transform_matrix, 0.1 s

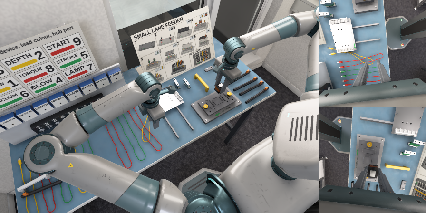R 477 -227 981, 0 -1 -100, 100 -1 0, 36. L 449 179 1039, 0 0 -100, -100 0 0, 32. Base. Camera 96 315 1775, 47 -23 -85, -50 -87 -4
right matrix: 0.010 1.000 0.005 0.477 1.000 -0.010 -0.007 -0.227 -0.007 0.005 -1.000 0.981; gripper: 0.036
left matrix: 0.005 -1.000 0.000 0.449 -1.000 -0.005 -0.001 0.179 0.001 0.000 -1.000 1.039; gripper: 0.032
base: 0.000 0.000 0.000

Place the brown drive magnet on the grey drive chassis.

right matrix: 0.008 1.000 -0.004 0.453 1.000 -0.008 -0.004 -0.209 -0.004 -0.004 -1.000 0.956; gripper: 0.026
